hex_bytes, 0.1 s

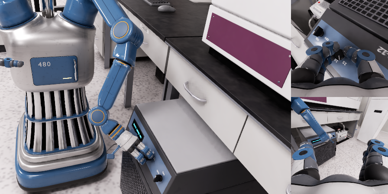R -433 416 749, 91 7 -40, -40 -4 -92, 115, tips 0 -72 116, 15 70 117, -15 70 117. L 61 670 660, 78 52 -35, -18 72 67, 11, tips 0 19 115, 15 -9 112, -16 -20 117. Camera 1170, 5 53 85, 99 -10 0

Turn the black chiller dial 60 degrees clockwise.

8008008008008008000008008008008008008008008008007FB8027FC7708358A8FFF80081981A800800800800800800
